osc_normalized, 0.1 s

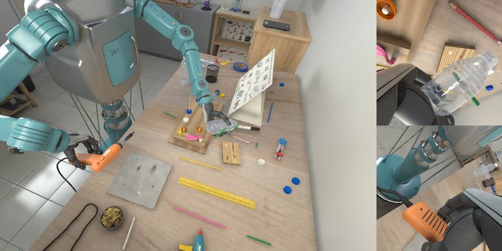R 256 -434 908, 25 -10 -96, -17 97 -14, 39, tips 16 19 124, 21 73 125, 4 74 125. L 665 -74 889, 90 -44 9, 12 42 90, 29, tips 14 -24 123, 20 -67 125, 4 -68 125. Base. Camera 666 -668 1471, -19 67 -72, 94 34 7

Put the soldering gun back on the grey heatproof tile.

[-0.085, -0.054, -0.080, 0.077, 0.070, 0.019, 0.50, 0.000, 0.000, 0.000, 0.000, 0.000, 0.000, 0.000, 0.000, 0.000, 0.000, 0.000, 0.000, 0.000, 0.000, 0.000, 0.70, 0.000, 0.000, 0.000, 0.000, 0.000, 0.000, 0.000, 0.000, 0.000, 0.000, 0.000, 0.000]
